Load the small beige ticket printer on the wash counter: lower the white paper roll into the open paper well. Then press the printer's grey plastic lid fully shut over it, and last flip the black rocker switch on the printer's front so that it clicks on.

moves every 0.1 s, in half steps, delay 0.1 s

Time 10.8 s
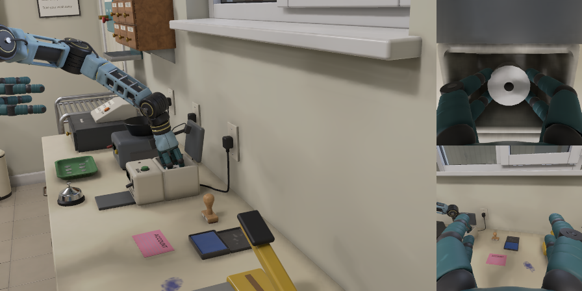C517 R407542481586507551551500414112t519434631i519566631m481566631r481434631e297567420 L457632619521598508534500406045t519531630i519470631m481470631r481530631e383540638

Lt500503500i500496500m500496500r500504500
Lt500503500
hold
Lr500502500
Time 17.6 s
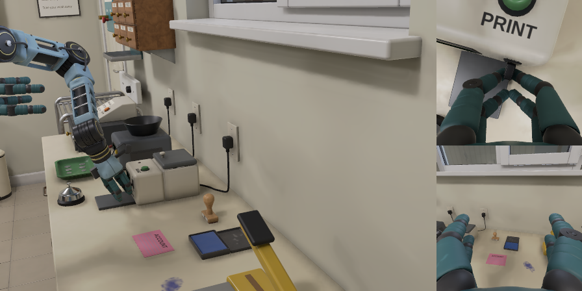C517 R407542481586507551551500414112t519434631i519566631m481566631r481434631e297567420 L420638592530593521558500418000t518505632i519493632m481493631r481506631e380543639

L498480500t500492497i500512495m500507497r500493497
Lt501486493i500521489m500515492r500485492
Lt501482491i500526485m500521488r500479488
L498498500
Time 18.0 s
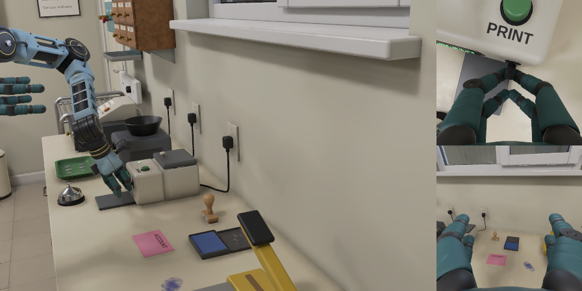C517 R407542481586507551551500414112t519434631i519566631m481566631r481434631e297567420 L420636592530593521558500418000t518505632i519494632m481494630r481506630e380541639

hold
L494496499
L479498493
L460498483t500489494i500518490m500514493r500485493
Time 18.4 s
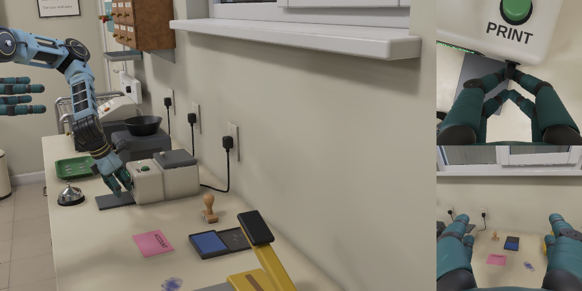C517 R407542481586507551551500414112t519434631i519566631m481566631r481434631e297567420 L420636592530593521558500418000t518504632i519495632m481495630r481505630e380541639

L449488467t500497498i500506497m500504499r500496499
L447476449502500498500t500507500i500494500m500492501r500508501
L459458429503500496500t500518500i500483500m500480501r500520501
L472444412503500496500t500524500i500472499m500470500r500530500
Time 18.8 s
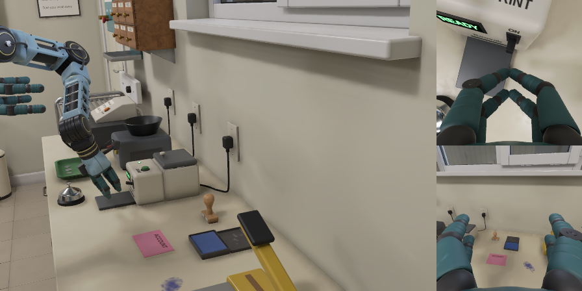C517 R407542481586507551551500414112t519434631i519566631m481566631r481434631e297567420 L412633586531593522558500418000t518508631i519492632m481492631r481508631e380543639

L481434404503500496500t500535500i500464499m500462500r500538500
L483432402t500539499i500460499m500459499r500541499
L483432404503500496500t500536499i500463499m500465499r500535499
L484434408t500523499m500477499e534564425
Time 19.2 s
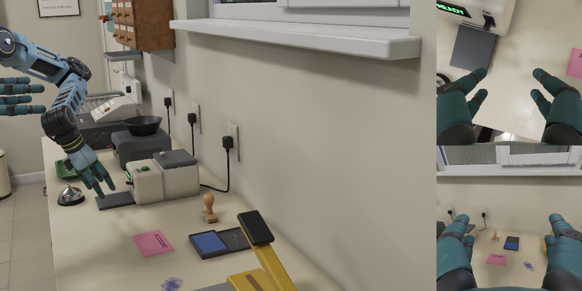C517 R407542481586507551551500414112t519434631i519566631m481566631r481434631e297567420 L409622570533592523558500418078t518548632i519454632m481451632r481549632e381555633

L486444421503500496500t500512499e544542426
L490456438e545522436
L494474463e529512460
hold
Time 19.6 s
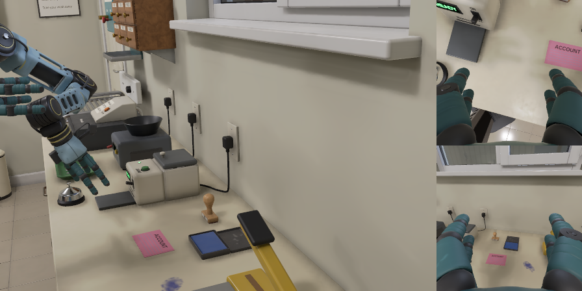C517 R407542481586507551551500414112t519434631i519566631m481566631r481434631e297567420 L407613557534591524558500418112t518566631i519434631m481434631r481566631e388564621

L496496497
hold
hold
hold
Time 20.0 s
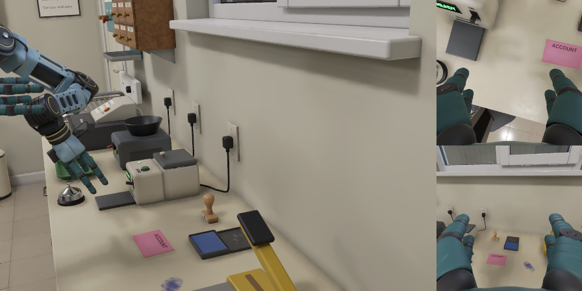C517 R407542481586507551551500414112t519434631i519566631m481566631r481434631e297568420 L407612555534591524558500418112t518566631i519434631m481434631r481566631e389564618

hold
L500500502
L500502502
hold
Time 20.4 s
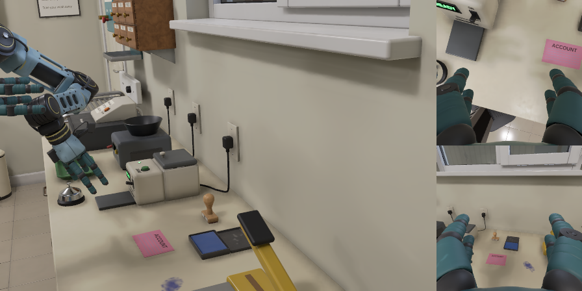C517 R407542481586507551551500414112t519434631i519566631m481566631r481434631e297567420 L407612555534591524558500418112t518566631i519434631m481434631r481566631e389564618

hold
hold
hold
hold
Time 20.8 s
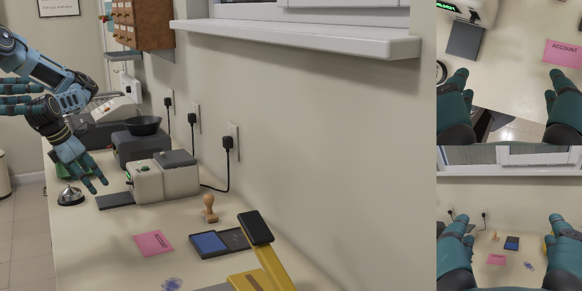C517 R407542481586507551551500414112t519434631i519566631m481566631r481434631e297567420 L407613556534591524558500418112t518566631i519434631m481434631r481566631e389564619

hold
hold
hold
hold
